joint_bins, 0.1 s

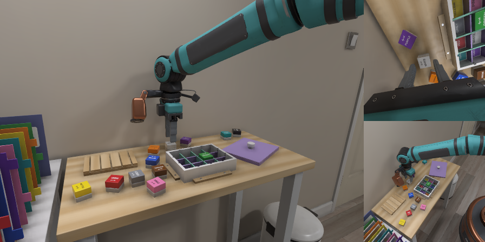R joints -12 19 92 0 69 -63, 811 157 52, 0 0 -100, -97 25 0, 45. Camera 234 505 294, 80 -54 -27, -56 -83 1

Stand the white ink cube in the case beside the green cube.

128 128 129 128 127 128 104
